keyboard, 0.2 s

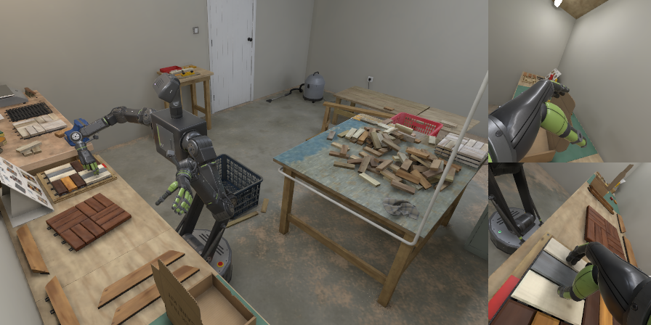R -910 1068 1569, 0 100 0, 68 0 -73, 56, tips 15 11 125, 24 82 126, 6 82 126, -10 41 63, -21 39 57. L -264 712 837, -53 34 -77, -70 34 63, 96, tips 15 12 123, 21 -106 124, 4 -106 125, -13 -107 122, -28 -104 102. Base. Camera 1126, 1 54 84, 100 -1 0

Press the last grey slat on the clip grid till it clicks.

R> r9 ring 0 0 2 little 0 0 1
